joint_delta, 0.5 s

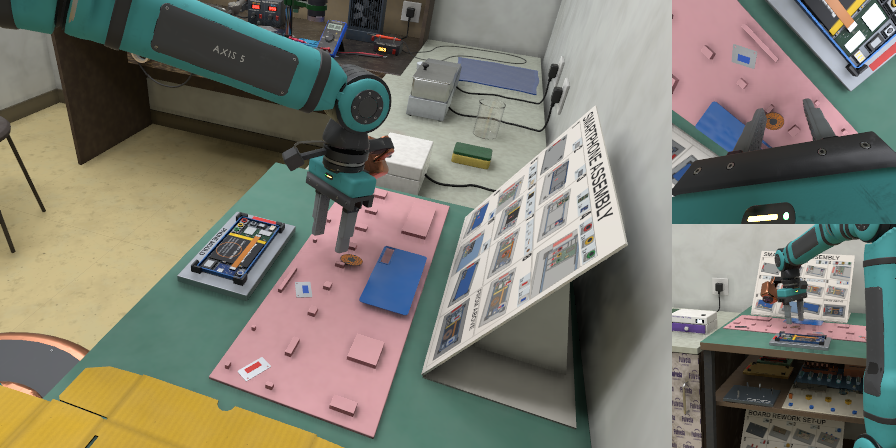R joints -36 6 105 -6 76 -18, 568 342 49, -3 -15 -99, -83 56 -6, 52. Camera 749 -311 523, -21 81 -55, 95 31 9

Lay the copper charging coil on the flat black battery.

R509540454484523311500
